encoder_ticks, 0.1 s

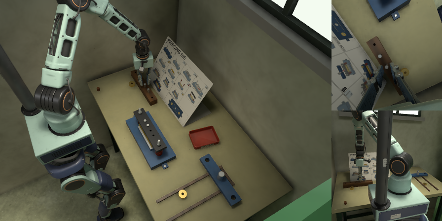R joints -48 42 -33 110 35 39 -82, 463 174 84, 0 0 -100, -97 26 0, 25. Torso joints 415. Base. Camera 88 -711 1099, 30 52 -80, 88 -48 2
1507,2524,1676,3294,2450,2491,1118,25,415,0,0,2048

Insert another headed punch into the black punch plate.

1512,2530,1683,3295,2454,2482,1114,25,415,0,0,2048
